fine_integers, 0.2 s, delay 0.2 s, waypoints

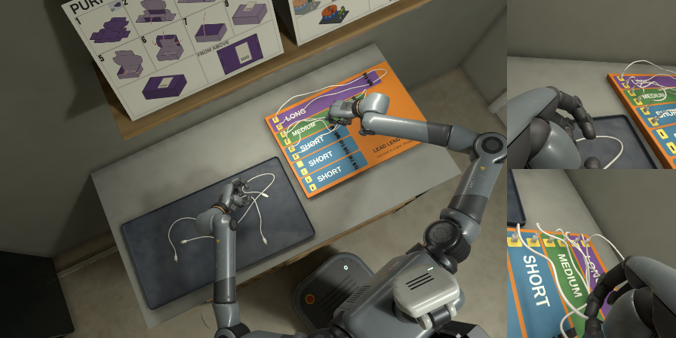R 601 -345 102, -2 1 -100, 91 42 -1, 0, tips 18 38 107, 24 50 109, 6 45 63, -14 43 56. L 599 78 114, -35 -68 -64, -93 32 18, 9, tips 17 -28 107, 26 -65 109, 6 -44 75, -13 -40 67. Base. Camera 286 218 1508, 25 -14 -96, -63 -77 -5
60105,-34469,10198,-16761,-26364,16,0,1804,3808,10743,2417,4978,10872,560,4500,6324,-1361,4331,5611,59941,7822,11379,14151,-18200,4512,944,1717,-2820,10717,2558,-6469,10873,560,-4358,7498,-1311,-4027,6667,0,0,0

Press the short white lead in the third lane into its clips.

59978,-34624,9998,-17450,-26418,-1094,0,1853,4504,10470,2428,4337,10498,560,4502,6315,-1341,4337,5605,59960,7797,11460,14203,-18119,4581,873,1731,-2899,10723,2542,-6511,10917,560,-4367,7416,-1330,-4026,6678,-2,0,-6
